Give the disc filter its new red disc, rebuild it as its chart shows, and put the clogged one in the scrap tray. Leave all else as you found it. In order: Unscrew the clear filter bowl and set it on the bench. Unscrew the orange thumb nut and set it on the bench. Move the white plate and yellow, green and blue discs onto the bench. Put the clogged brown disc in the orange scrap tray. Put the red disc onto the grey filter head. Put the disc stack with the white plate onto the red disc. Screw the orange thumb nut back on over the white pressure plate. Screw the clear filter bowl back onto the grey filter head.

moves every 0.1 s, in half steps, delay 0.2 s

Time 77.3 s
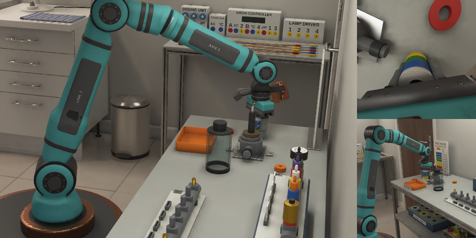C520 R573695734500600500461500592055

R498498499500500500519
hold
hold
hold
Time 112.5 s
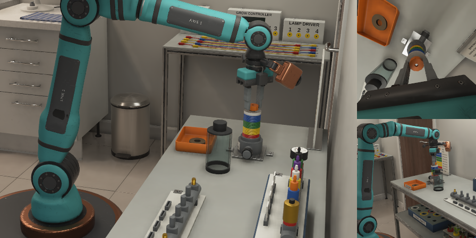C520 R562658697500600500592500540034

R498502499500634500500
R498502499500634500500
R498502499500634500500
R498502499500634500500
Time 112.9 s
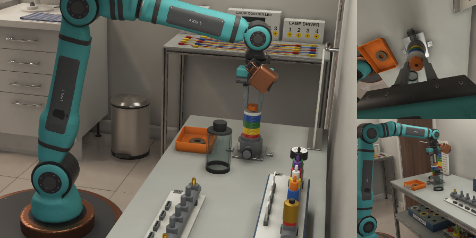C520 R562658697500600500591500459034

R498502499500626500500
R498502499500588500500
hold
R498502499500514500500
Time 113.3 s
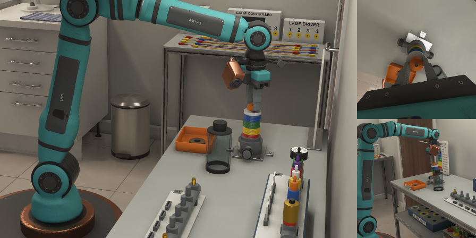C520 R562658697500600500532500405034

hold
hold
R498502499500500500512
hold
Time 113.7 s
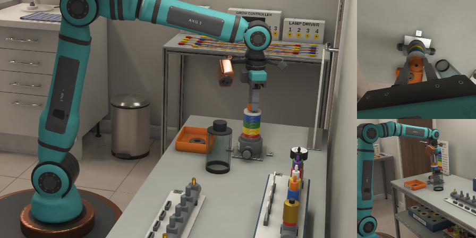C520 R562658697500600500513500401034

hold
hold
R497494501500492500500
R497496501500456500500
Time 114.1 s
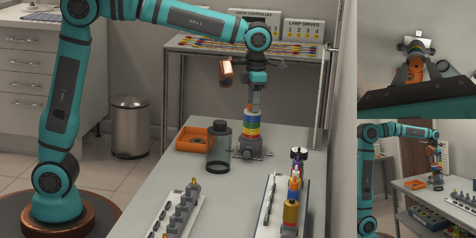C520 R562659697500600500513500401046

R498496499500414500500
R498496499500384500500
R498496499500374500500
R498496499500372500500
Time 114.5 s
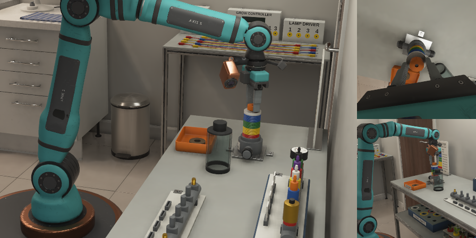C520 R562659697500600500536500407046

R496496498500370500500
R496496498501370498500
R498496499499372497500
R498496499499372497500
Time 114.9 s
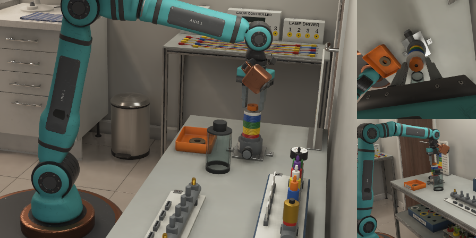C520 R562658697499600500592501461046

R497496501500372500500
R497496501500372500500
R498498499501372498500
R498498499501372498500
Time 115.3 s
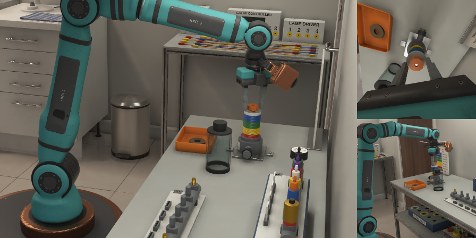C520 R562658697500600500592501540046

R496498498501372498500
R498496499500372500500
R498496499500372500500
R498498499500372500500
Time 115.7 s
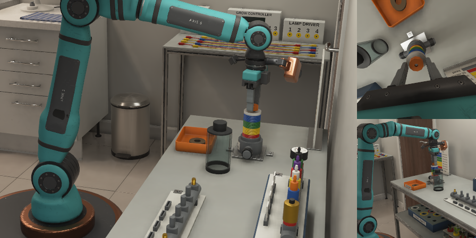C520 R562658697500600500535500594046

R498498499500372500500
R496498498500372500500
R498496499502372501500
R498498499502372501500
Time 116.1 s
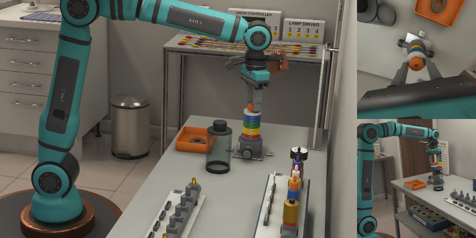C520 R562658697500600499456501590046

R498498499500370500500
R498498499500370500500
R498496499500372500500
R498496499499372502500
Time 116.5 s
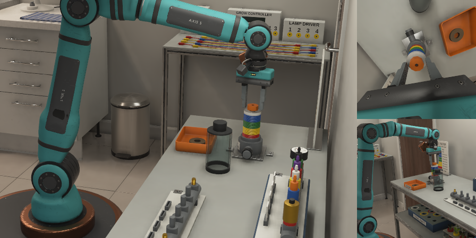C520 R562658697500600500405500531046

R498498499499372502500
R497498501500372500500
R498498499500380500500
R496496498500416500500
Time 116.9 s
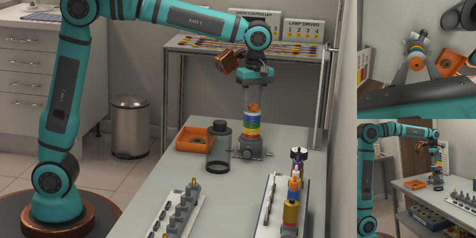C520 R562658697500600500412500452046

hold
hold
R497498501498498499500
hold
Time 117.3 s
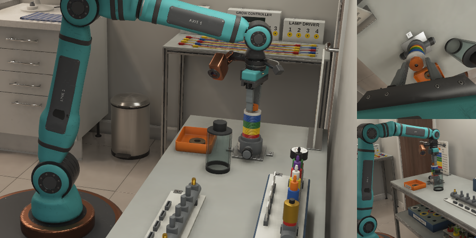C520 R562658697500600501452500412046

hold
R498498499500502500460
R498498499500502500460
R498498499500500500460
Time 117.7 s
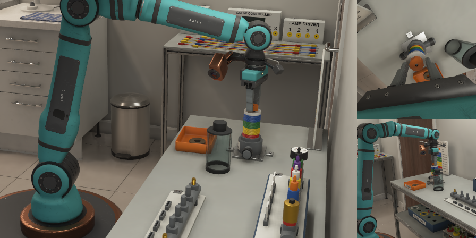C520 R562658697500600500453500412046

R498496499500500500490
R498496499500506500490
R498498499500544500490
R498498499500588500500
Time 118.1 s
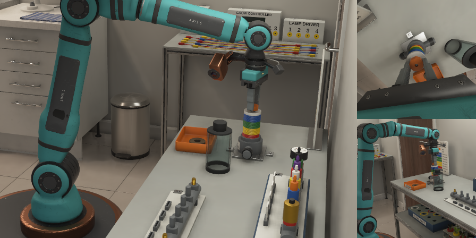C520 R562658697500600500452500412032

R498498499501618498500
R498498499501626498500
R498498499501628498500
R498498499500628500500
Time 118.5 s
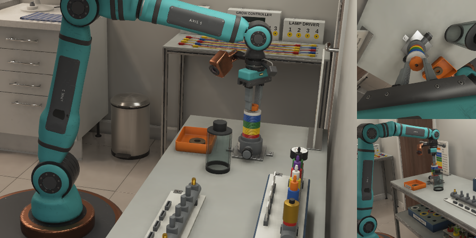C520 R562658697500600500419500441032

R498498499501628498500
R498498499501628498500
R498498499501628498500
R498498499500628500500
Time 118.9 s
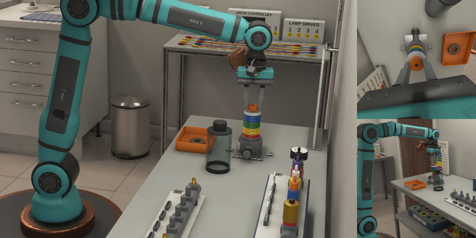C520 R562658697500600500401500517032

R498498499500630500500
R498498499501630498500
R498498499501628498500
R498498499500628500500
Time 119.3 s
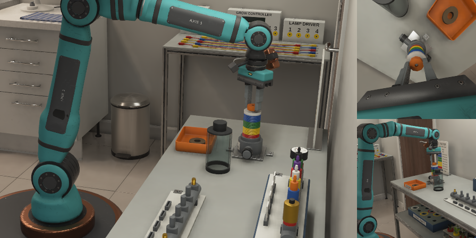C520 R562658697500600500444500583032

R498498499500628500500
R498498499500630500500
R498498499500628500500
R498498499500628500500
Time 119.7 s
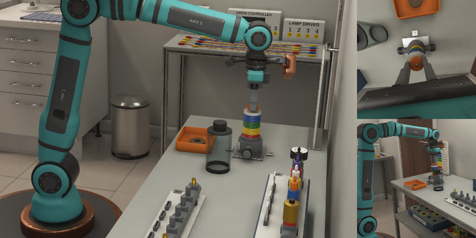C520 R562658697500600500522500598032

R498498499500628500500
R498498499500630500500
R498498499500630500500
R498498499500628500500
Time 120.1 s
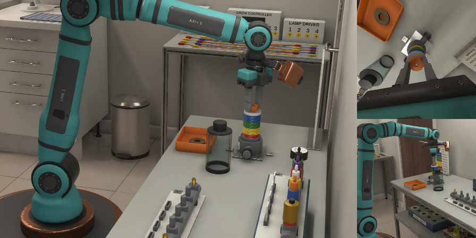C520 R562658697500600500585500552032

R498498499500628500500
R498498499500628500500
R498498499500628500500
R498498499500628500500
